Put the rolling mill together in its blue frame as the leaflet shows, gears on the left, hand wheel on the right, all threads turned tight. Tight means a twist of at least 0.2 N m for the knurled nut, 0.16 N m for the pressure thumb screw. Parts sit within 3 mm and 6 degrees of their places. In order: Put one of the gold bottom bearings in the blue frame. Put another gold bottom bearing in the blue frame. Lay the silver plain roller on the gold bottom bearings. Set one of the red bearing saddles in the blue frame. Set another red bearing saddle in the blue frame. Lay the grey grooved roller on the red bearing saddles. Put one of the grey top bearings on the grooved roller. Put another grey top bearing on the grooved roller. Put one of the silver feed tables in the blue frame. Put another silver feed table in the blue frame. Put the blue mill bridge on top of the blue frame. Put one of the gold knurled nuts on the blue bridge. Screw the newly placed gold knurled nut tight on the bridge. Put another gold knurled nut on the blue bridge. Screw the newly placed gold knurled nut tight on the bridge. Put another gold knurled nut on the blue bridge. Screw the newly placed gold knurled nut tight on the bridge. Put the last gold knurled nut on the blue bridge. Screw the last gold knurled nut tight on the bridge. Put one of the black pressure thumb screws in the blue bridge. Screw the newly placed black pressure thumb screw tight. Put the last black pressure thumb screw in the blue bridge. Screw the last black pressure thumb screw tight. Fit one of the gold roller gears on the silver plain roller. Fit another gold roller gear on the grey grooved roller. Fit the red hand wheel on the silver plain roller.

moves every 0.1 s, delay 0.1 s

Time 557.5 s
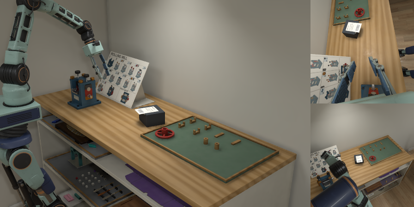C521 R427644745538590479439507421051e344540708

R542509456499496501500
R542510456499496500500
R542511456499496500500
R542512457499496501500
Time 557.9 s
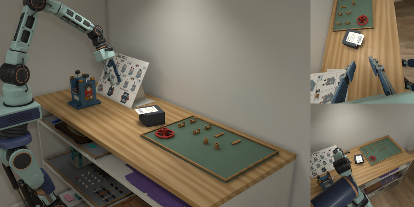C521 R443648729538590480443505418051e351541705

R541512458499496500497
R541514457499497500497
R541514457499497500500
R541515457499496500500
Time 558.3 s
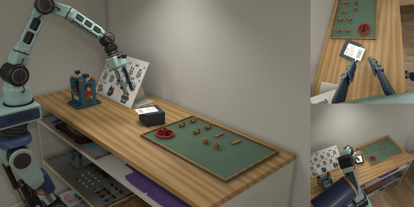C521 R462654710538590480448503415048e364545703

R541515458499496500500
R541516457499496500500
R541516457499496500500
R540515459499496500500
